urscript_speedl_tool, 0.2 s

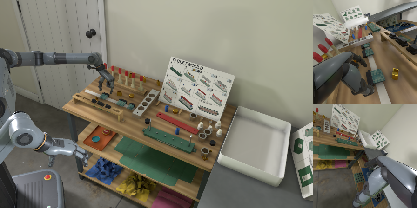R -271 824 620, 0 100 0, 95 0 32, 96, tips 17 -13 122, 29 106 123, 6 107 125, -18 107 121. L -257 1120 1425, -10 95 -29, -96 -2 29, 40, tips 17 -7 124, 27 -84 125, 6 -44 75, -13 -40 67. Base. Camera 1161, 4 65 76, 100 -7 0

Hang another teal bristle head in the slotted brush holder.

speedl(in_tool([0.000, 0.000, 0.000, 0.00, 0.00, 0.00]), a=5) # right
rq_move(0) # right
set_thumb([0.000, 0.000, 0.000]) # right
set_index([0.000, 0.000, 0.000]) # right
set_middle([0.000, 0.000, 0.000]) # right
set_ring([0.000, 0.000, 0.000]) # right
speedl(in_tool([0.002, 0.001, 0.002, 0.00, 0.02, 0.01]), a=5) # left
rq_move(147) # left
set_thumb([0.000, 0.000, 0.000]) # left
set_index([0.000, 0.000, 0.000]) # left
set_middle([0.000, 0.000, 0.000]) # left
set_ring([0.000, 0.000, 0.000]) # left
set_base([0.000, 0.000, 0.00])
